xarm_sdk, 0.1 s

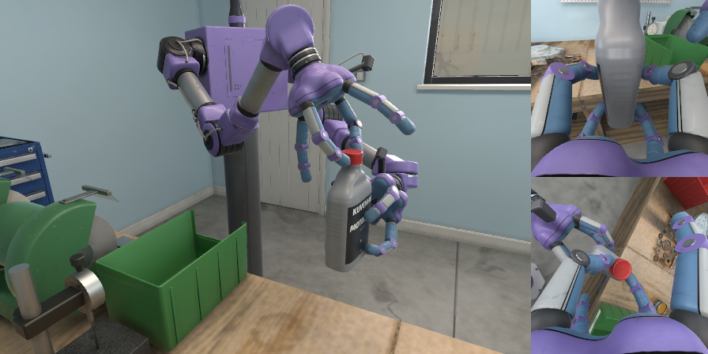R 781 -206 260, 51 14 -85, 26 -97 0, 33, tips 0 -26 178, 116 0 177, 0 27 179, -116 0 177. L 779 -184 102, 27 -95 -16, -65 -30 70, 90, tips 0 56 178, 54 0 178, 0 -54 177, -53 0 178. Camera 1202 -677 421, -79 53 -31, 56 83 -3
right.set_servo_cartesian([780.9, -206.4, 259.9, -179.8, -32.0, 14.9])
right.set_gripper_position(145)
right.move_thumb(0.0, -25.8, 178.4)
right.move_index(115.9, 0.0, 177.3)
right.move_middle(0.1, 27.1, 178.6)
right.move_ring(-115.6, 0.0, 177.1)
left.set_servo_cartesian([778.8, -184.2, 101.9, 102.5, -44.5, 7.0])
left.set_gripper_position(392)
left.move_thumb(0.0, 56.1, 177.9)
left.move_index(53.6, 0.0, 177.6)
left.move_middle(0.0, -53.7, 177.5)
left.move_ring(-53.3, 0.0, 177.5)

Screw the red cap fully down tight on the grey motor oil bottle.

right.set_servo_cartesian([780.5, -206.4, 262.2, -179.8, -32.1, 14.9])
right.set_gripper_position(80)
right.move_thumb(0.0, -12.2, 171.3)
right.move_index(115.5, 0.0, 177.5)
right.move_middle(2.0, 5.1, 166.6)
right.move_ring(-116.1, 0.0, 176.4)
left.set_servo_cartesian([778.4, -183.7, 102.1, 102.6, -44.5, 7.0])
left.set_gripper_position(378)
left.move_thumb(0.0, 53.3, 178.9)
left.move_index(53.9, 0.0, 178.6)
left.move_middle(0.0, -52.3, 178.5)
left.move_ring(-54.0, 0.1, 178.6)
